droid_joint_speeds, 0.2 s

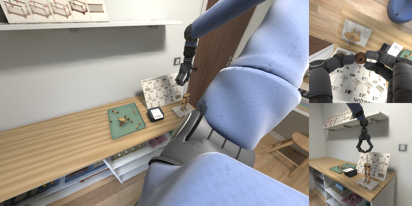R joints 18 137 -51 115 -48 29 22, 320 -822 306, 1 -1 -100, 24 97 0, 22, tips 0 -24 158, 15 20 160, -15 21 160. Torso joints 720. Base. Head -56 40. Camera 98 -80 725, 43 -63 -64, -83 -56 0

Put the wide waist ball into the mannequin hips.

[0.31, -0.01, -0.18, -0.07, -0.26, 0.01, -0.29, 0.95, 0.000, 0.000, 0.000, 0.000, 0.000, 0.000, 0.000, 0.000, 0.000, 0.010, 0.000, 0.000, 0.00, 0.00, 0.00]
